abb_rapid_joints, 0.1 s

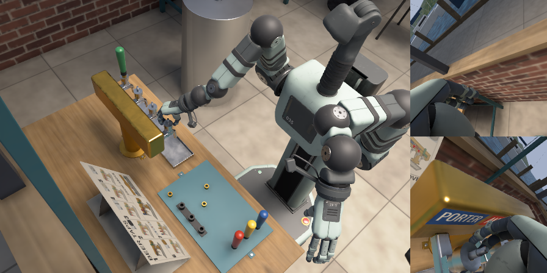R joints 156 -9 -4 128 22 -1 47, 463 -313 250, 5 -6 -100, 64 -76 8, 30, tips 9 17 104, 21 62 106, 3 58 104, -8 36 47. L joints 166 4 17 71 73 -47 -13, 498 302 542, 1 0 -100, -66 -75 -1, 81, tips 13 10 103, 18 -89 104, 3 -89 105, -11 -90 102. Torso joints 691. Base. Camera 862 337 1237, -39 -43 -81, -80 60 7
T_ROB_R: MoveAbsJ [156.0,-9.1,-3.9,127.6,22.0,-1.1,46.7], vmax, fine, tool0;
T_ROB_R: g_MoveTo 30.1;
T_ROB_R: Set_thumb [8.8,17.4,104.1];
T_ROB_R: Set_index [21.2,61.9,105.6];
T_ROB_R: Set_middle [3.4,58.3,104.4];
T_ROB_R: Set_ring [-8.4,35.7,47.2];
T_ROB_L: MoveAbsJ [165.6,4.3,16.7,71.0,73.4,-47.3,-13.0], vmax, fine, tool0;
T_ROB_L: g_MoveTo 80.6;
T_ROB_L: Set_thumb [12.6,10.3,103.3];
T_ROB_L: Set_index [17.7,-89.0,104.3];
T_ROB_L: Set_middle [3.4,-89.5,105.3];
T_ROB_L: Set_ring [-10.6,-90.1,102.1];
Set_torso [690.8];
Set_base [0.0,0.0,0.0];

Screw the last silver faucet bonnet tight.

T_ROB_R: MoveAbsJ [157.4,-9.1,-3.9,127.3,21.9,-2.5,46.0], vmax, fine, tool0;
T_ROB_R: g_MoveTo 43.7;
T_ROB_R: Set_thumb [11.8,10.4,104.1];
T_ROB_R: Set_index [20.2,66.9,105.6];
T_ROB_R: Set_middle [4.4,68.3,104.4];
T_ROB_R: Set_ring [-8.4,34.7,51.2];
T_ROB_L: MoveAbsJ [165.7,4.4,16.7,71.1,73.4,-47.3,-13.0], vmax, fine, tool0;
